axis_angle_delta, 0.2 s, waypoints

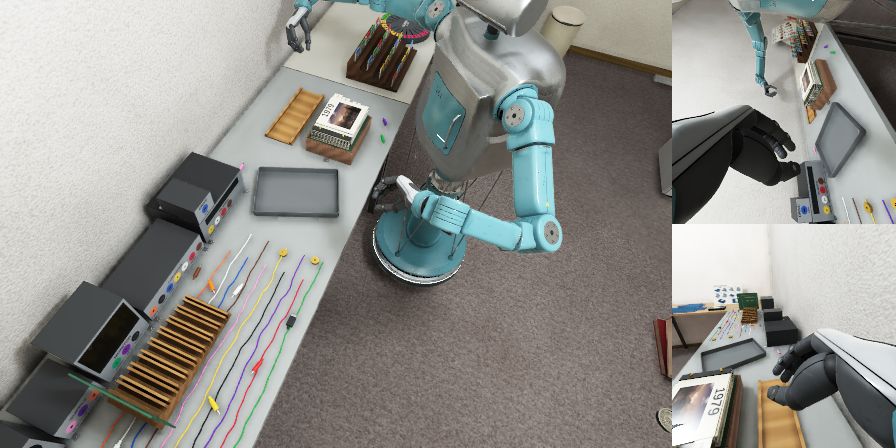R 464 -470 260, -15 67 -72, 94 33 10, 15, tips 15 31 124, 24 62 125, 7 62 126. L 468 293 301, 60 -33 -73, 25 94 -21, 15, tips 15 -32 125, 24 -62 125, 6 -62 126. Base. Camera 805 831 1110, -21 -51 -83, -95 31 5

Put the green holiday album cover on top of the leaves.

right position: 0.0 0.0 -0.1; rotation: -0.28 -0.15 0.95 0.4; gripper: 1.5; thumb: 0.0 0.0 0.0; index: 0.0 0.0 0.1; middle: 0.0 0.0 0.0
left position: 0.0 0.0 0.0; rotation: 0.20 -0.76 -0.62 0.6; thumb: 0.0 0.0 0.0; index: 0.0 0.0 0.0; middle: 0.0 0.0 0.0
base: 2.1 1.9 0.9
